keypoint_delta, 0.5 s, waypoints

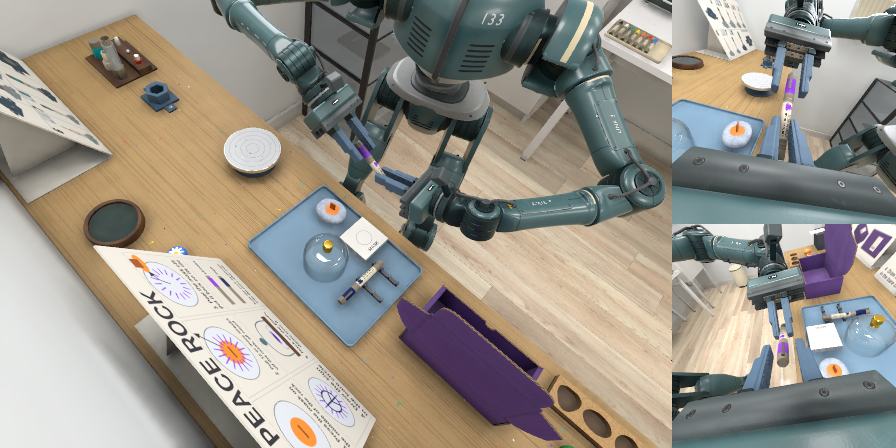R 113 595 528, 67 50 -54, -63 0 -78, 32. L 161 625 490, -75 26 61, 63 1 77, 12. Base. Camera 743, 9 86 51, 100 -10 0

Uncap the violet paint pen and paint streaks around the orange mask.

R499499501480500475520500525 L501501499492500490508500509 B500500500
